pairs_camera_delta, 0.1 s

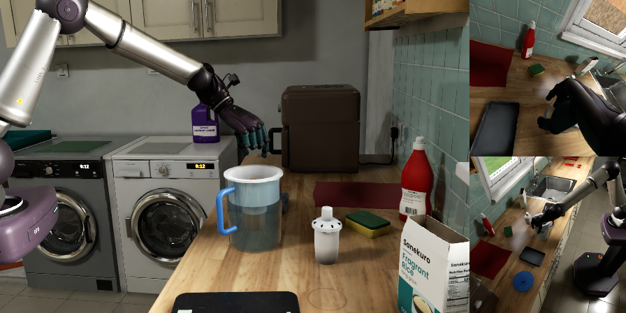R 51 -12 1058, 19 89 41, 80 10 -59, 25, tips 15 19 124, 15 75 125, 6 44 74, -10 40 66, -21 39 60. Base. Camera 438, -4 -97 -24

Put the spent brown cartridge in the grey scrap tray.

position x=-7 y=-7 z=-75 rotation rx=-5.1 ry=-1.7 rz=+3.7 grip=+1 thumb thumb_x=+0 thumb_y=+0 thumb_z=+0 index index_x=+0 index_y=+0 index_z=+0 middle middle_x=+0 middle_y=+0 middle_z=+0 ring ring_x=+0 ring_y=+0 ring_z=+0 little little_x=+0 little_y=+0 little_z=+0
